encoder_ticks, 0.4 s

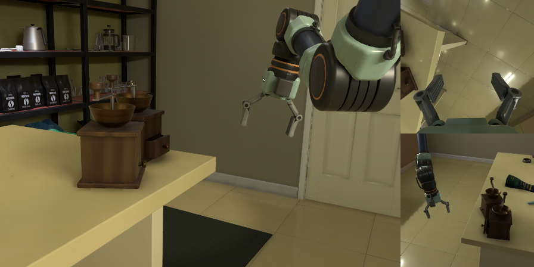R joints -30 32 81 12 -107 5, 435 308 93, -3 21 -98, 48 -85 -20, 96. Torso joints 479. Base. Camera -424 31 276, 87 45 -21, 47 -88 3
1703,2409,2965,2186,829,2109,96,479,0,0,2048

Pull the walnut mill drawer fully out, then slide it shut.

1678,2389,2963,2251,895,1968,96,479,0,0,2048
